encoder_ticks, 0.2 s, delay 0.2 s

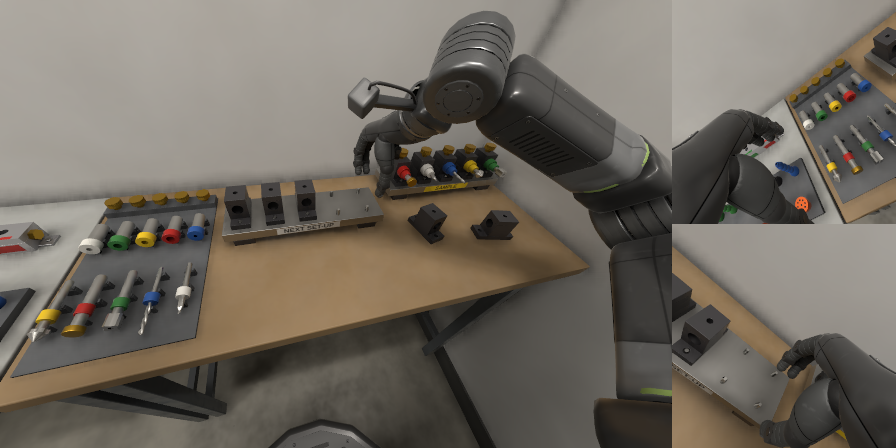R joints 116 51 -72 112 75 -90 54, 542 -190 121, 1 0 -100, 100 9 1, 58, tips 15 10 125, 24 83 126, 6 83 126, -10 40 66, -21 39 60. L joints 156 77 -87 122 101 -102 46, 386 325 213, 0 0 -100, -100 0 0, 96, tips 15 12 123, 21 -106 124, 4 -106 125, -13 -107 122, -28 -104 102. Torso joints 119. Base. Head -15 31. Camera 217 -22 362, 66 -22 -72, -24 -97 7
3372,2623,1225,3324,2904,1022,2667,58,15,10,125,24,83,126,6,83,126,-10,40,66,-21,39,60,3822,2930,1055,3439,3198,892,2573,96,15,12,123,21,-106,124,4,-106,125,-13,-107,122,-28,-104,102,119,0,0,2048,1881,2400

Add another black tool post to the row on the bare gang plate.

3337,2822,1283,3353,2995,1072,2458,58,15,10,125,24,83,126,6,83,126,-10,40,65,-21,39,59,3823,2929,1056,3438,3198,891,2573,96,15,12,123,21,-106,124,4,-106,125,-13,-107,122,-28,-104,102,118,0,0,2048,1881,2400
